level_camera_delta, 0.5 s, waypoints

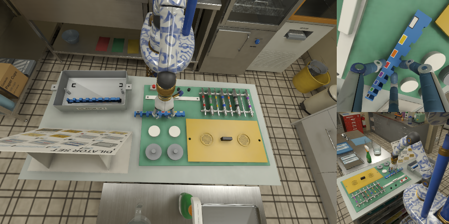R 31 702 311, 0 99 -12, 4 -12 -99, 31, tips 0 -26 146, 18 14 145, -17 14 145. Base. Camera 732, 7 91 42, 100 -8 0

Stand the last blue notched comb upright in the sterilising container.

R498495509461500499485t500509497i497495498m504494498 B500500500
